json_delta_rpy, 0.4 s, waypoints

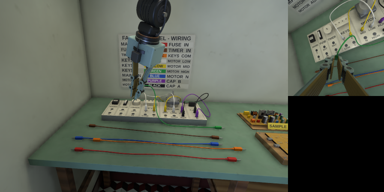R 452 -656 172, 22 -24 -95, -83 47 -31, 11. Base. Camera 361 2 416, 8 -93 -36, -100 -8 1

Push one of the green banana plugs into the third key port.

{"arm": {"position": {"x": -61.9, "y": -3.7, "z": 3.8}, "rotation": {"roll": -10.7, "pitch": 16.3, "yaw": 12.2}, "grip": 0.00}, "base": {"forward": -0.2, "left": 0.0, "turn_left": 0.0}}
